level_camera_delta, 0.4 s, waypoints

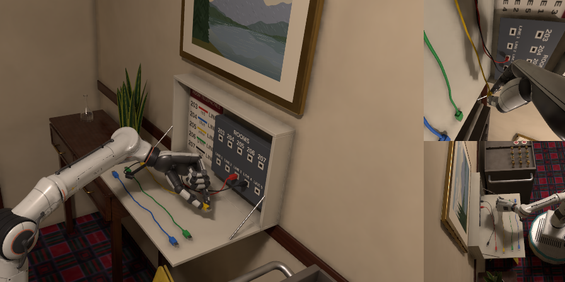R 26 739 1074, 59 53 -61, 72 0 70, 0, tips 22 51 176, 23 80 177, 9 63 91, -14 58 81, -31 59 73. Base. Camera 821, 3 44 90, 100 -7 0

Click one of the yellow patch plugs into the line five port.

R519486503500467499500t503531488i506472487m500501498r500502499l501500500 B500500500
